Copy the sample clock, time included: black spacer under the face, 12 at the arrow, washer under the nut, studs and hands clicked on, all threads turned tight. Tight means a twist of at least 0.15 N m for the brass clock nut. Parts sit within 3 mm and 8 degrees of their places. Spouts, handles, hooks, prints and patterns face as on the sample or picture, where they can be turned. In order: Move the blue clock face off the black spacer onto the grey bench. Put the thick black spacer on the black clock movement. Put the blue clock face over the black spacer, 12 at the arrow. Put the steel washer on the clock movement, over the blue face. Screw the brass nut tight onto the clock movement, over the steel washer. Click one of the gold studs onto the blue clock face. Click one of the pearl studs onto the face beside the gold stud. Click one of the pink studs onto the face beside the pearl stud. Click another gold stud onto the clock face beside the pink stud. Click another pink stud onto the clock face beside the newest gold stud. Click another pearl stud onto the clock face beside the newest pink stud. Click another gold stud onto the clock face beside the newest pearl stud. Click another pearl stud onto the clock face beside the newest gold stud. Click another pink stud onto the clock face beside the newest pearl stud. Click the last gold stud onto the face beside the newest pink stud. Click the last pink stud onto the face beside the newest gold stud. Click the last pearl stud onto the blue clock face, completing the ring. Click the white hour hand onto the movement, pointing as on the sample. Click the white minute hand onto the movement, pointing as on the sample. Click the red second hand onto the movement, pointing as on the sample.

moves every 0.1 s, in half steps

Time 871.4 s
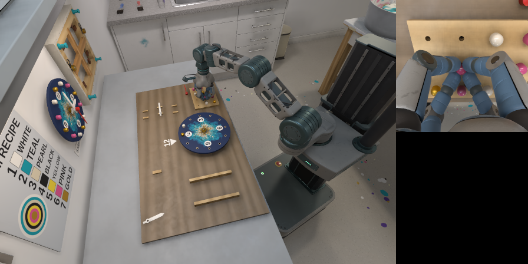C551 R499698476500600500554500584011t500484657i514500657m500514657r484500657e548624424

hold
hold
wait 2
R500490500
R499476498
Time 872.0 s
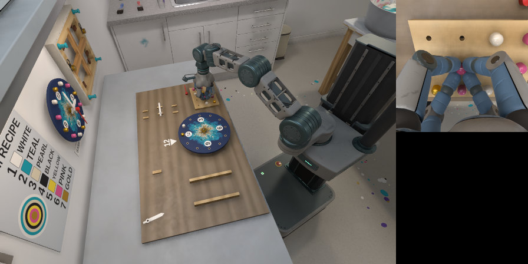C551 R499697476500600500554500584011t500484657i514500657m500514657r484500657e548624424

R498460494
R496454485
R482462457
R467474426
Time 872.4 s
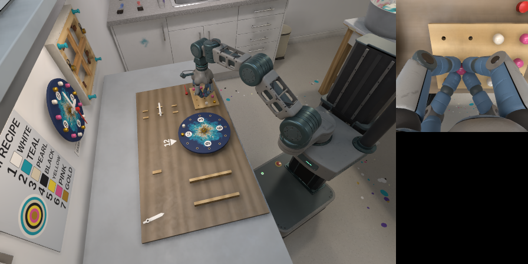C551 R497689470500600500554500584011t500484657i514500657m500514657r484500657e549620421

R459482408
R459484406
R459484408e493498448
R459484408
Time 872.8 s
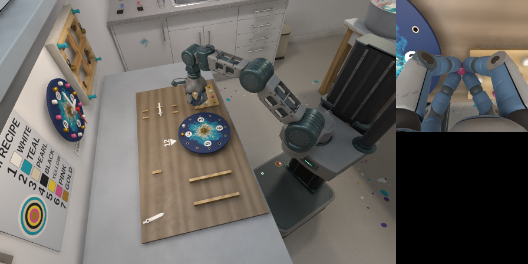C551 R488686450500600500554500584011t500484657i514500657m500514657r484500657e547618410

R462484409
R464486417
R471490435
R481492454
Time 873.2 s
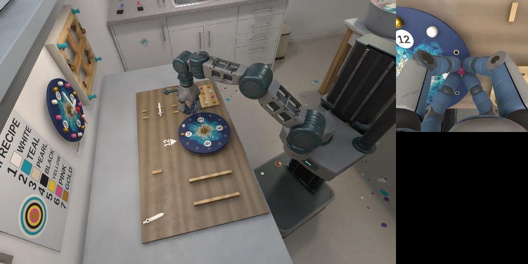C551 R481683434500600500555499584011t500484657i514500657m500514657r484500657e545618401

R492494477
R498498492
hold
hold
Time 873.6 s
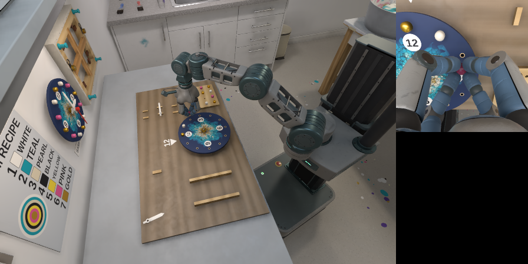C551 R480682432500600500554500584011t500484657i514500657m500514657r484500657e545618400

hold
R499514502
R499530504
R499538504
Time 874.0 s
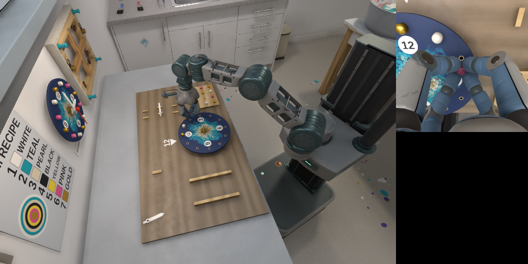C551 R480687433500600500555500584011t500484657i514500657m500514657r484500657e544618400

R501536502
R500530500
R499524498
R500514500
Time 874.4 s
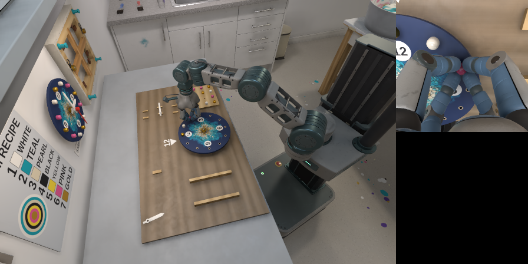C551 R480692433500600500554500584011t500484657i514500657m500514657r484500657e544620401

hold
hold
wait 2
R500496500t500511494i482499490m499482490r518499490
Rt500522486i467499476m500467476r533499477
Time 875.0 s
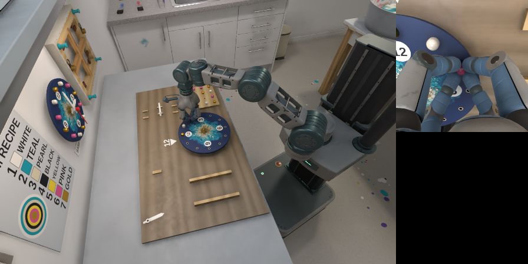C551 R480692433500600500554500584010t500485656i514500657m500514656r485500656e544620400

R500496500t500530478i456500461m500456461r544500462
R501500498
R503508495t500526482i461499467m500461467r539499468
R505520495t500521487i465499473m500465473r535499474
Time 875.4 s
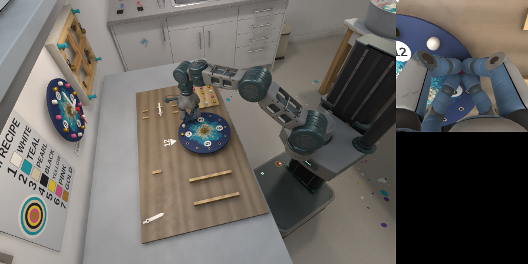C551 R480693433500600500555500584006t500487655i512500656m500512656r487500656e544620400

R505526495t500518490i469499478m500470478r530499479
R505534495t500515492i474499482m499474482r526499483e499514498
R505534495t500512494i479500487m500479487r521500487e498520499
Rt500509496i484500491m500484491r516500491e499516498
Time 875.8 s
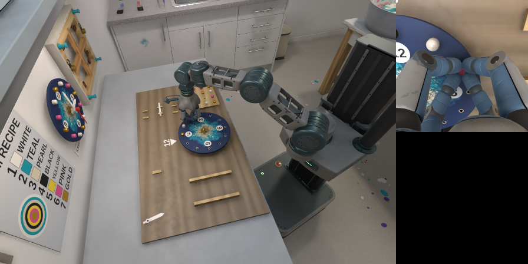C551 R480693433498600501555500584008t500486655i513500656m500513656r486500656e545621400

hold
Rt500509496m500484491r515500492
R505532495t500505498i489500495m500490495r509500495
R503520497t500502499i495500498m500495498r505500498
R502498499t500501500i499500500m500499500r501500500
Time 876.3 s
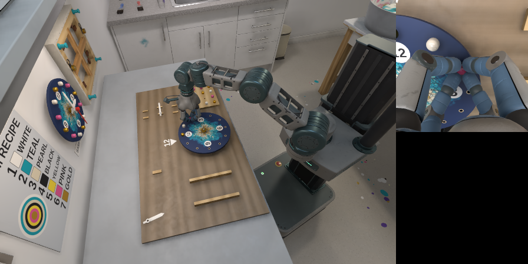C551 R480693433499600501555500584010t500485656i514500657m500514657r485500656e545621400

R507476509t500498500i502500500m500502500r498500500
R518456520t500496500i504500500m500504500r497500500
R539458543r496500500
R560486566t500497501i505500500m500506500r496500500
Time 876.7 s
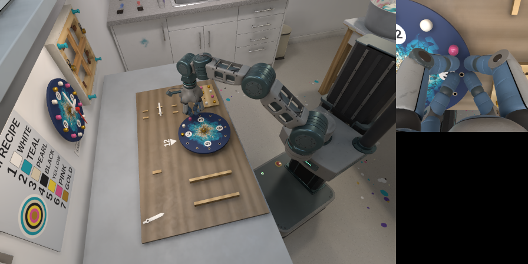C551 R486686439500600500554500584017t500482656i518500657m500517657r482500656e547618401

R573508581t500497501i504500500m500505500r496500500
R578514584m500504501r497500501
R578514584t500498501e534496532
R578516584i501500501e533502534
